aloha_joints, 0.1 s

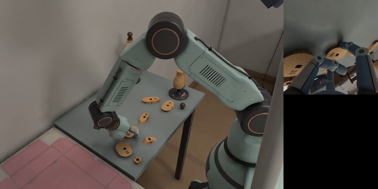R joints -23 39 105 -36 52 152, 406 74 830, -9 -49 -87, -15 -86 50, 50, tips 0 28 102, 31 17 148, -31 16 148. Torso joints 261. Base. Camera 37 634 1576, 37 -70 -61, -88 -48 1
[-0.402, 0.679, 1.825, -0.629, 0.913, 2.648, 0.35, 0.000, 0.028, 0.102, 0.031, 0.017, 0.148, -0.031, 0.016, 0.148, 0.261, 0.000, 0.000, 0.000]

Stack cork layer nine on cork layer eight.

[-0.410, 0.616, 1.884, -0.668, 0.892, 2.614, 0.24, 0.000, 0.028, 0.102, 0.025, 0.015, 0.147, -0.024, 0.014, 0.147, 0.261, 0.000, 0.000, 0.000]
